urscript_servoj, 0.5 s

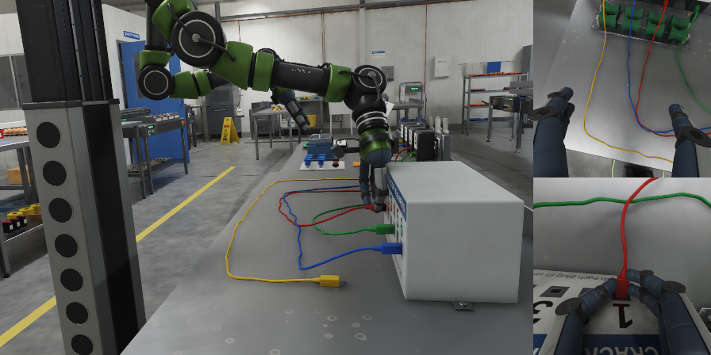R joints -11 29 49 -37 -78 -82, 628 -172 924, 1 7 -100, -20 98 7, 8, tips 0 -13 144, 12 13 146, -12 12 147. L joints 23 -15 118 46 -88 67, 457 280 1048, 50 7 -86, 12 -99 -2, 126, tips 0 75 145, 12 -74 147, -12 -74 147. Torso joints 830. Base. Camera 555 -1018 1160, -17 96 -20, 99 16 -6
servoj([-0.1883, 0.5055, 0.8482, -0.6441, -1.3683, -1.4364]) # right
rq_move(238) # right
set_thumb([0.000, -0.013, 0.144]) # right
set_index([0.012, 0.013, 0.146]) # right
set_middle([-0.012, 0.012, 0.147]) # right
servoj([0.4100, -0.2633, 2.0675, 0.7960, -1.5443, 1.1680]) # left
rq_move(0) # left
set_thumb([0.000, 0.075, 0.145]) # left
set_index([0.012, -0.074, 0.147]) # left
set_middle([-0.012, -0.074, 0.147]) # left
set_torso([0.830])
set_base([0.000, 0.000, 0.0000])

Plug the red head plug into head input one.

servoj([-0.1883, 0.5198, 0.8212, -0.6483, -1.3576, -1.4288]) # right
rq_move(255) # right
set_thumb([0.000, 0.006, 0.135]) # right
set_index([0.012, -0.004, 0.139]) # right
set_middle([-0.012, -0.008, 0.138]) # right
servoj([0.4069, -0.2586, 2.0625, 0.7945, -1.5432, 1.1709]) # left
set_base([0.000, 0.000, -0.0003])
